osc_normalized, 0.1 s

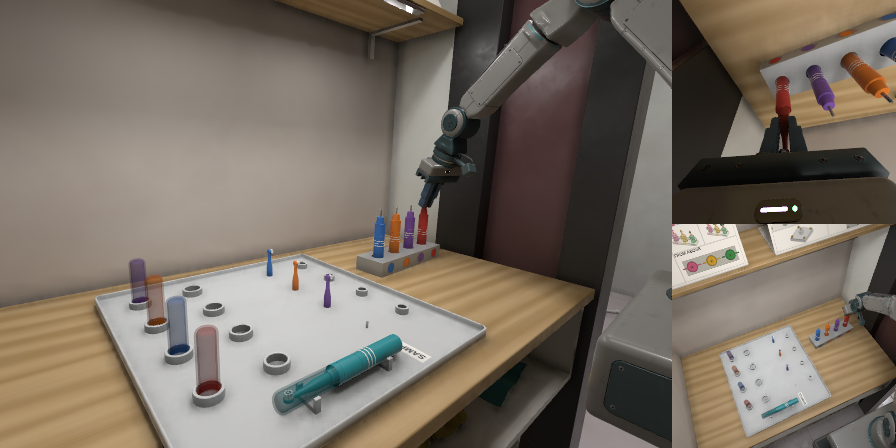R 658 -186 152, 40 -8 -91, 19 98 0, 12. Base. Camera 102 627 284, 73 -65 -21, -66 -75 3

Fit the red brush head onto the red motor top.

[0.001, 0.003, -0.001, 0.000, 0.000, 0.000, 0.99, 0.000, 0.000, 0.000]
